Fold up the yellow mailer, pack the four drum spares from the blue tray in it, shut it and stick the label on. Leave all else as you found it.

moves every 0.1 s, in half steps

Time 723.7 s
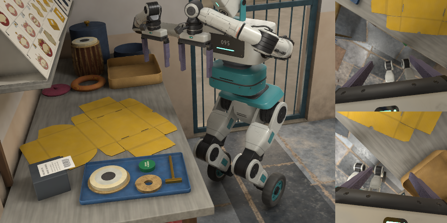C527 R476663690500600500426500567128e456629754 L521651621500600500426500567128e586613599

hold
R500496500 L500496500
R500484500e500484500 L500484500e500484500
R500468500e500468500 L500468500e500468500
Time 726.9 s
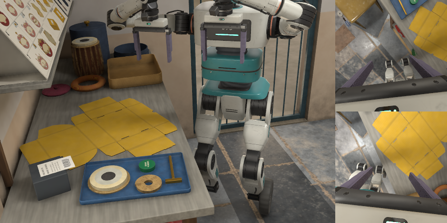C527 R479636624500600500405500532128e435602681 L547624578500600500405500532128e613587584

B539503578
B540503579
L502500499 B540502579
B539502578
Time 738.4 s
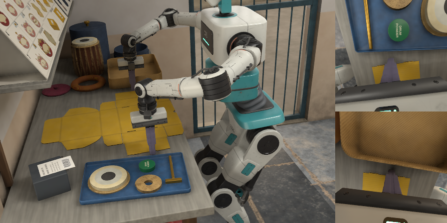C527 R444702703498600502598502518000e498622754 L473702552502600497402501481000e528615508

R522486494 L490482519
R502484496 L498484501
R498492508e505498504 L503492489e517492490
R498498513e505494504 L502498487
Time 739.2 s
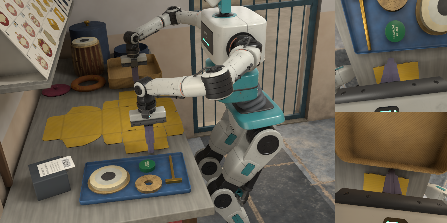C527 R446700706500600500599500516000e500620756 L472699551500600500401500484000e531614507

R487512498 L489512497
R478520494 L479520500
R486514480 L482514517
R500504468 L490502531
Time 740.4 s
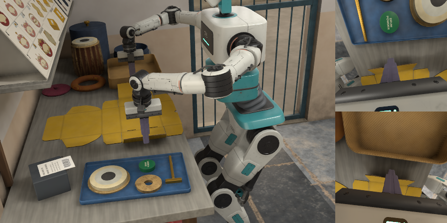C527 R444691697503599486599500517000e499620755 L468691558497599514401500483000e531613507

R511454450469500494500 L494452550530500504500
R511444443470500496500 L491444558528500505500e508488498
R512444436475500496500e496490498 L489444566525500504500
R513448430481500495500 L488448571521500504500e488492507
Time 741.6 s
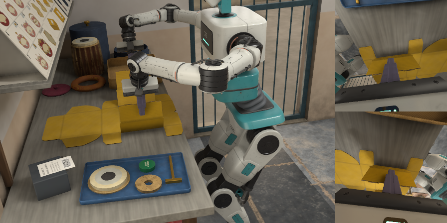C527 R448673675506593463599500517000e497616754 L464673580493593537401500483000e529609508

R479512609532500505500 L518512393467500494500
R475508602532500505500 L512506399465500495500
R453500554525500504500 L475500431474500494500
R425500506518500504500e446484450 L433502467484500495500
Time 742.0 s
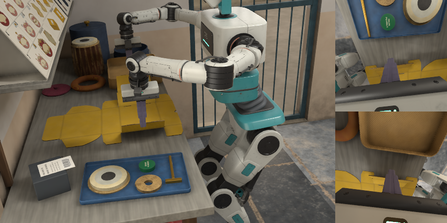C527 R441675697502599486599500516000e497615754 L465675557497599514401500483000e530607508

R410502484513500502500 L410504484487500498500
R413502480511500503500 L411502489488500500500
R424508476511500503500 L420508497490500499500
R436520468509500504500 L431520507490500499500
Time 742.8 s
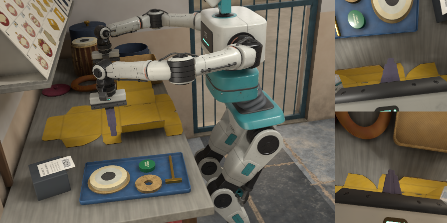C527 R416687682500600499599500516000e477617727 L437687563501600502401501483000e504610530

R496540468 L485538529497500502500
L494512510
hold
hold
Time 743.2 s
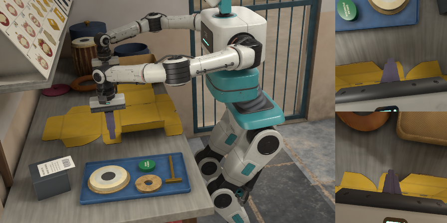C527 R416692678500600500599500516000e476620723 L435692567500600500401500483000e501613534

R504532502 L503532501
R506560503 L504560502
R504554502 L502554503
R502530496 L499528507
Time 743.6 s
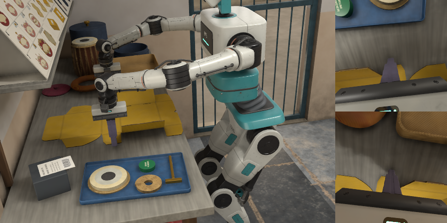C527 R416701679500600500599500516000e476624724 L435701567500600500401500483000e501617534

R504512482 L499512519
R505502472503500501500 L495500528
R504488475510500501500 L495486524492500498500
R504476482513498502500 L495474516487502498500
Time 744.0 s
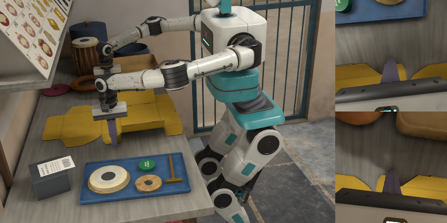C527 R417701677499600506599500516000e475623720 L435701569501600495402500482000e499617538

R501480493498498501500 L498480505498502501500
R499498507485498497500 L502498492513502502500
R499516510486500496500 L503514489515500503500
R500522504492500498500 L502522495
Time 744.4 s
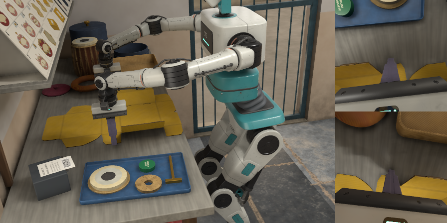C527 R416700678500600503599500517000e475623722 L435700568500600497401500483000e500617535

R502512487 L498514513504500500500
R503498480497500499500 L495498524
R503484480493500499500 L496482518508500502500
R503466477483500498500 L497464523516500505500
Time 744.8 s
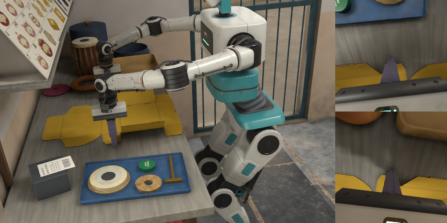C527 R417701677500600500599500516000e476624723 L435701569500600501402500483000e500618535

R506452469480500497500e501494511 L496450530521502504500e512480484
R506446462482498496500e500482504 L494446538518502504500
R506446469e499472498 L493448529
R510448460500500500500 L493448541500500500500
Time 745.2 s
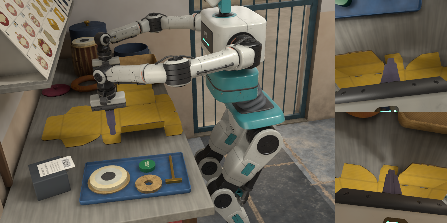C527 R418689670502599489599500517000e476620724 L434690576498599511401499483000e501612533

R511460450504500500500 L492458551496500498500
R509472442 L489472557
R509498439497500499500 L488498560503500501500
R510520441490500499500 L490522559511500503500
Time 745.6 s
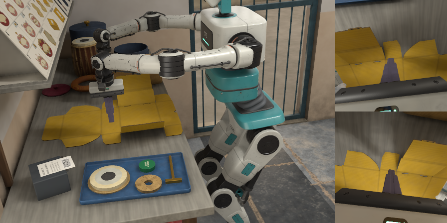C527 R420683659502600490599500517000e473617716 L432683586498600510401500483000e497610542

R510536444485500497500 L490536556515500503500
R510544448482500496500 L490540552518500504500
R507544459483500498500 L491544542515500503500
R505544468486500499500 L494544531514500504500
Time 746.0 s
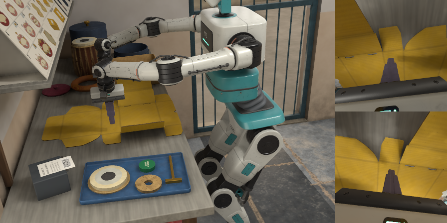C527 R422693647504597478599500517000e473624714 L430693599497598522401500483000e495617545

R503542477486500499500 L497542523514500504500
R504536486487500498500 L499536514513500502500
R502522495492500498500 L499522507508500502500
R501502497 L499502503
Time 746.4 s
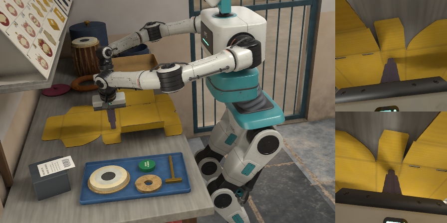C527 R422700643506595470599499517000e474629714 L429700603495595530401500483000e496623544

R504458500503500501500 L504458500497500499500
R512418505508500502500 L512418498492500498500
R527416515509500504500 L531416494490500499500
R544438528510500501500 L551438492492500498500
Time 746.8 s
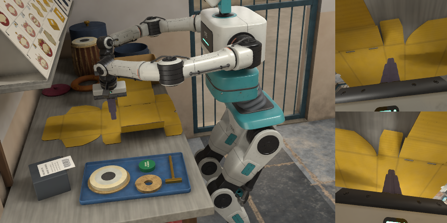C527 R426687644504596474599501517000e474622718 L433687602495596526401500483000e497615541

R563466542509500500500 L573466484492500498500
R581488553509500500500 L596486478491500496500
R590496557509500500500 L604496476491500496500
R590498557511500499500e536486567 L604498476489500497500
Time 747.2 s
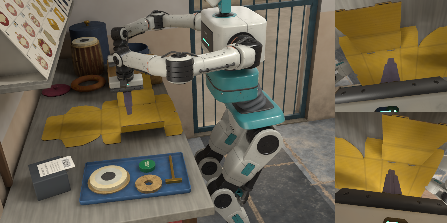C527 R442682655502598480599501516000e480619732 L452682598496598519401499483000e505609529

R591498559511500499500 L604498477491500496500e540478457
R591498559511500499500 L604498477491502496500
R591498559511500499500 L605498475491502496500
R588500558511498499500 L602502472491500496500
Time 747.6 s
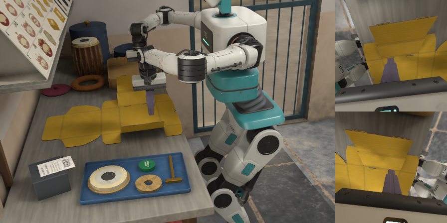C527 R462681668501599488599501516000e489617746 L475681592497599512401499483000e514605519

R574512561512498500500 L591512466488500495500
R557526569512500500500 L577526457488500495500
R535546574511500499500 L559546441488500495500
R518556572512500500500 L542558437488500495500e535516473
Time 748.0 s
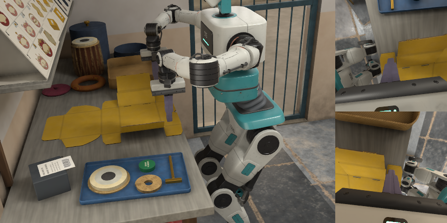C527 R475687683500600496599501517000e500618756 L492687582498600503401499483000e523607512

R508538546509500500500 L523538459
hold
L502502499
hold
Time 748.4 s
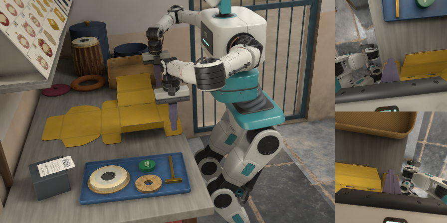C527 R476692689500600500599500517000e504619759 L495692577500600501401500483000e526608510

R500506500 L498506501
R497532499 L495532498
R496558500e495514496 L495556498
R496552498e496512498 L496550500
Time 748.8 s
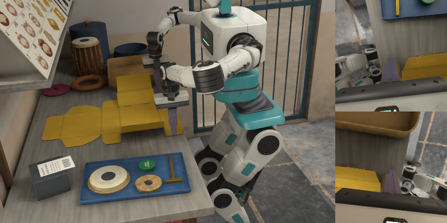C527 R476699689501600500599499517000e503621758 L494699577500600500401500483000e524611511

R500530496e496508498 L498530504
R501512490e493504495 L499514510
R503506485e489504493 L497504515
R503506477e484504488 L496504521
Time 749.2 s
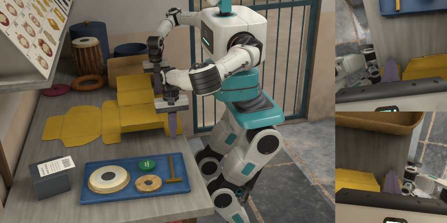C527 R476702687500600501599500516000e501622757 L494702579500600500401500483000e522613512

R504506479 L496504521
R504506479 L496504518
hold
hold
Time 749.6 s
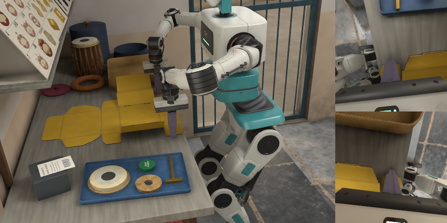C527 R476702687500600503599500516000e499623755 L494702579500600498401500483000e520613514

R504494479495498498500 L496492518503502501500
R504482479 L496480518
R503468477 L496466521
R505462476490498499500 L496460525511500503500
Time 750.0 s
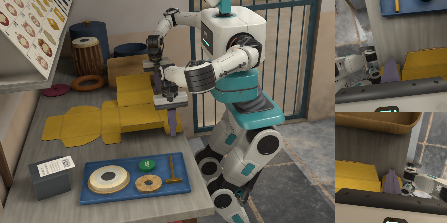C527 R476698687500600504599499516000e498622755 L494698579501600495401500483000e519611515

R505462472486498499500 L495460528514500504500
R506464474486500499500 L496466525515502503500
R504478479490500499500 L496478518
hold
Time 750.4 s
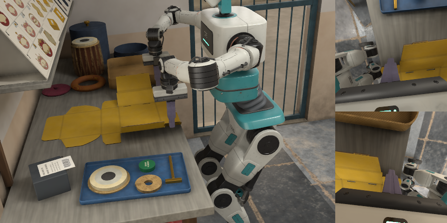C527 R476691683500600498599500516000e499619756 L493691583500600503401500484000e521609513

hold
R501500497
R502496495497500499500 L498498505503500501500
R504482479490500499500 L497482523508500502500
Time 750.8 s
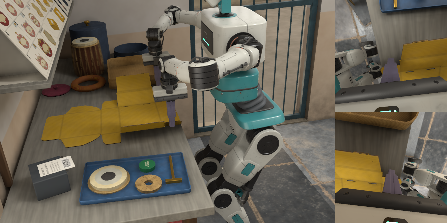C527 R477691682501600497599500516000e499619756 L493691584499600503401500484000e521609513

R508466461486500499500 L493466541513500502500
R510464448 L491462553
R510472441 L490472559
R508494438496500498500e456494458 L489494561505500502500e460490534
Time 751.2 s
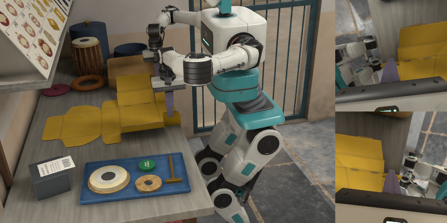C527 R478684671501600491599500516000e494618751 L491684594499600509401500484000e516606518

R509516439489500497500 L489516561513500502500e471504526
R510532444485500497500 L490534556515500503500e477524520
R510542448482500496500 L490542552518500504500
R508546457483500498500 L493544541518500504500
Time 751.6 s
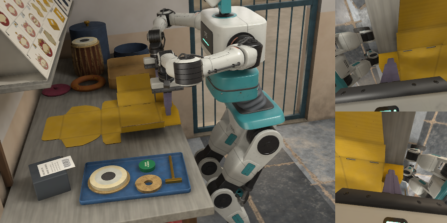C527 R480690659504598481599499516000e489621746 L489690607497598519401500484000e510610523

R506544467486500499500 L494544531515500503500
R504542479486500499500 L497542523514500504500
R502538487487500498500 L497536515513500502500
R502524495492500498500 L499522507
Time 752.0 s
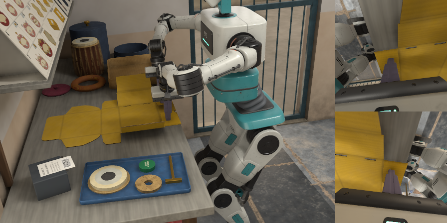C527 R481699653505596471599500517000e491627747 L488699613495595529401500484000e510618522

R498504497 L498504501
R494466497503500501500 L495464498497500499500
R487424498505500502500 L486422496495500498500
R472416504508500502500 L474416487493500499500
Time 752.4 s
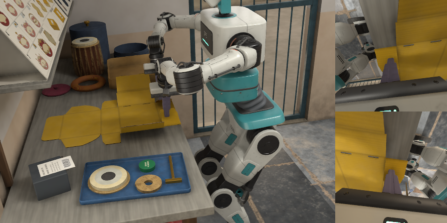C527 R480691653505596472599500516000e490624746 L487691612496596528401500484000e510614522

R452436509510500501500 L458436475490500499500e499456503
R424464516510500501500 L435464459490500499500e498470505
R404486522510500501500 L418486448490500499500
R396498524510500501500e480490472 L412498442489500497500
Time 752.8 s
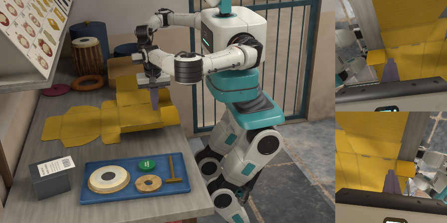C527 R464682657504598479599500516000e486619742 L473682604496598521401500483000e510608523

R396498523510500501500e478486469 L410500443490500499500e492494509
R395498525511500503500 L410498443490500499500e485498518
R396498524509500504500 L410496443488500500500
R396498524509500504500 L410496443488500500500
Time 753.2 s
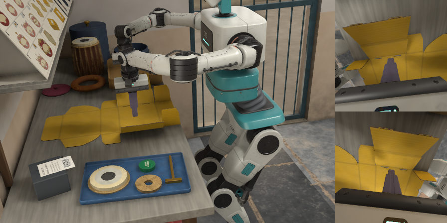C527 R441681662504599486599499516000e481617734 L453681591498599514401501484000e506607528

R397500526512500505500 L414500441488500500500
R407510534512500505500 L425512437488498500500
R422526544512500505500 L443528431488498500500
R441546559512500505500 L465546426487500501500
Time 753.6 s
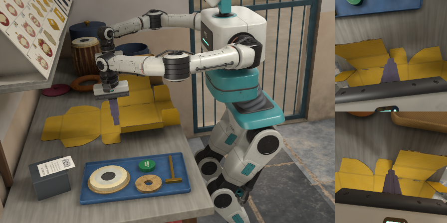C527 R423683668502600493599499516000e476617724 L438683579500600507401501483000e501609535

R459556565512500505500 L484556427487500501500
R478540542509500504500 L494538453
R493514516 L498512485
hold
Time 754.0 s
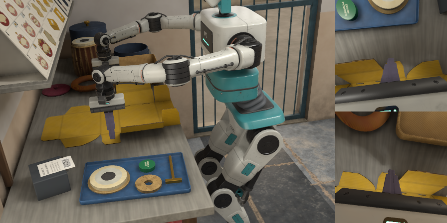C527 R416692679500600500599500516000e476619724 L434692567500600501401500483000e501613534

hold
R496532500 L498532501
R494560501 L498562501
R497554499 L498556504
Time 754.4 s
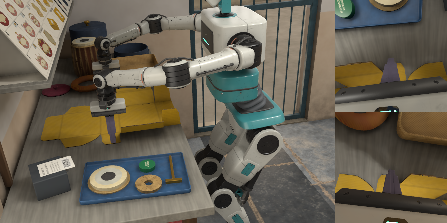C527 R415699679500600500599500516000e475623723 L434699567500600500401500483000e501616535

R500530496 L498530504
R501512490 L499510510
R503506485 L497504515
R506506478 L496504521
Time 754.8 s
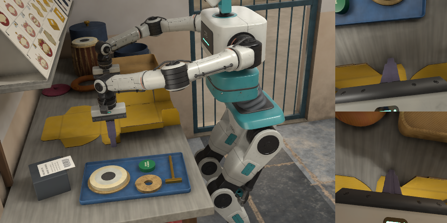C527 R415702677500600501599500516000e475624721 L434702569500600500401500483000e500618536

R504506479 L497504523
R505506481
L496504521
hold
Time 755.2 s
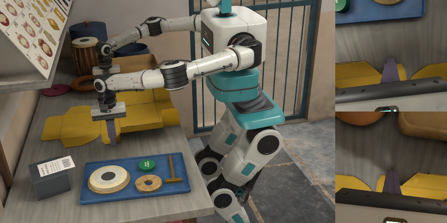C527 R415702677499600502599500516000e475624720 L434702569500600498402500482000e499618537

hold
R504494479 L497492523503502501500
R505482476497498499500 L496480525
R506468474495498498500 L495466528
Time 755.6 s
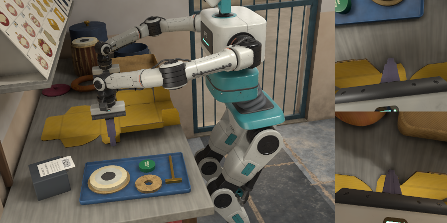C527 R415701677499600504599500515000e475623720 L434701569501600496402500483000e498617538

R507460471490496499500 L495460528510502501500
R506460469487498498500 L496460530513502502500
R504464475487498498500 L497464527514500504500
R503478480490498499500 L497480520
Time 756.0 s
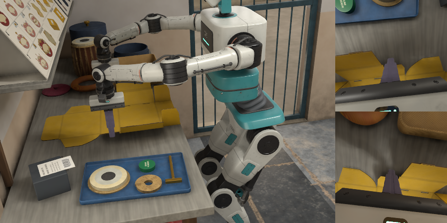C527 R416692673500600499599500517000e475620721 L433692573499600501401500483000e499613537

R501494490495500498500 L499494510
hold
hold
R505482476492498498500 L496482525510502501500
